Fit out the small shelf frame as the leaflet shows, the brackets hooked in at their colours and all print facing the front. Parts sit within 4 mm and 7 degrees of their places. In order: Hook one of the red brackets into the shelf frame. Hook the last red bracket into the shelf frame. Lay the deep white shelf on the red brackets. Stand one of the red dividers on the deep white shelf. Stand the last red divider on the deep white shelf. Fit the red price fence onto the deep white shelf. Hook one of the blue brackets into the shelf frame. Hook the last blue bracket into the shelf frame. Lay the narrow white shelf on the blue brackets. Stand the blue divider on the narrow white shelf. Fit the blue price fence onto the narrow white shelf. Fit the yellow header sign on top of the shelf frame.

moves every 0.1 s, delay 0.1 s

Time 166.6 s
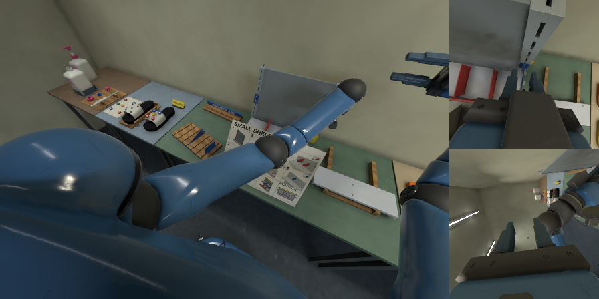C552 R615545355418507557510599502039e616586276 L613607388531576557588500452028e531588314

L452499509501502499500
L448506513501502499500
L447510513501503499500
L448511513501503498500
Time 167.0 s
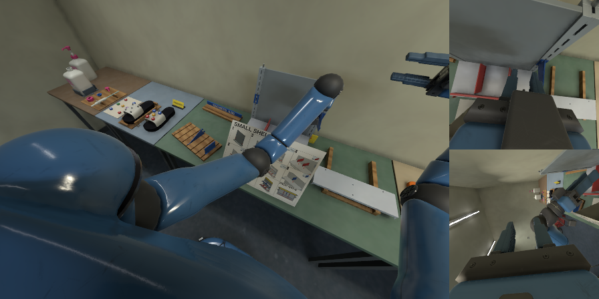C552 R615545355418507557510599502039e616586276 L591606392535575557586499449028e518609317

L448512513502502498500
L448512513502502499500
L448512512501502499500
L448512512501502499500
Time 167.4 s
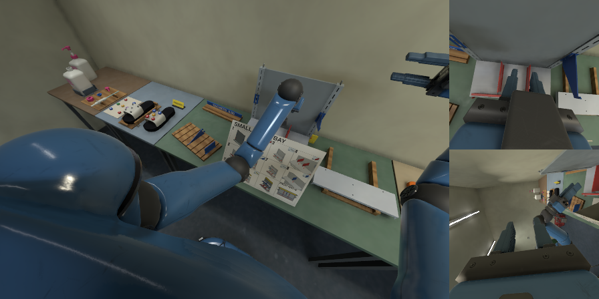C552 R615545355418507557510599502039e616586276 L568611397539572558584498446028e503622319

L448512512502502499500
L449512511502502498500
L449512511501503498500
L448512511501503499500
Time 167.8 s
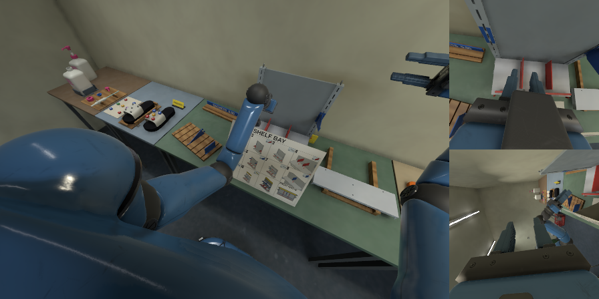C552 R615545355418507557510599502039e616586276 L546616402543569558582497443028e488631319

L449513510502502499500
L449514510502502499500
L449514510502502499500
L450515509502502498500
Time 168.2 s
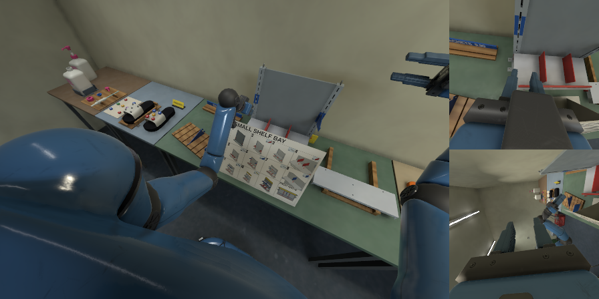C552 R615545355418507557510599502039e616586276 L523622407546567558580497440028e474637317

L451519507502502498500
L451522507502502499500
L453524506502502499500
L454526505503501498500
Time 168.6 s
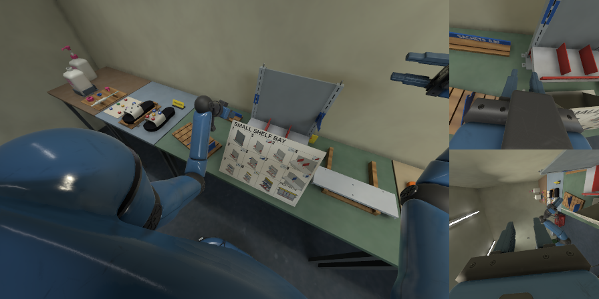C552 R615545355418507557510599502039e616586276 L504630409549565558578497437028e465641314

L454528505503501498500
L455528505503502499500
L455528504503502499500
L455529504503501499500
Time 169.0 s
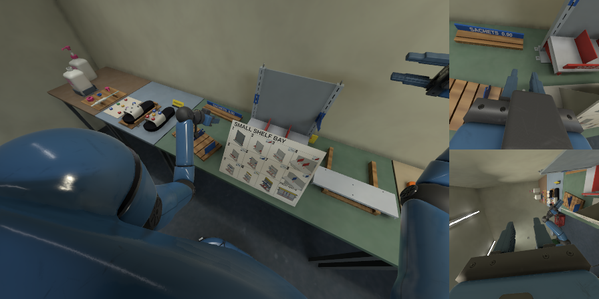C552 R615545355418507557510599502039e616586276 L484641412553561560576498435028e455645307

L455529504503501499500
L456528503502501499500
L461525503502501499500
L467521503502501499500
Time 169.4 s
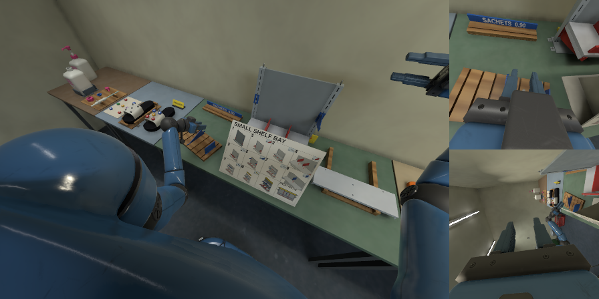C552 R615545355418507557510599502039e616586276 L464654413555557561574499433028e448646304

L476515502502501499500
L485509501
L493504500
hold
